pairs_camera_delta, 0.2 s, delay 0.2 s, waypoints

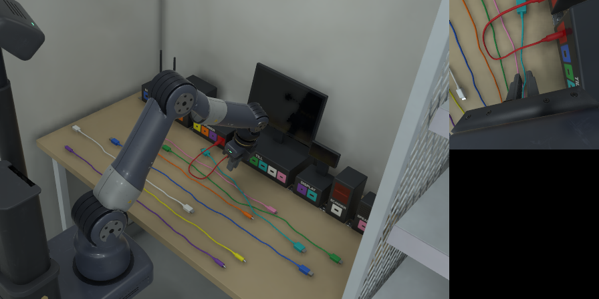R 26 50 1750, -26 64 72, 67 -41 61, 13. Base. Camera 1969, 8 -79 -61

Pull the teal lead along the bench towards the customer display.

position x=-2 y=+15 z=+12 rotation rx=+0.0 ry=-0.3 rz=-0.1 | base forward=+0 left=+0 turn_left=+0.0
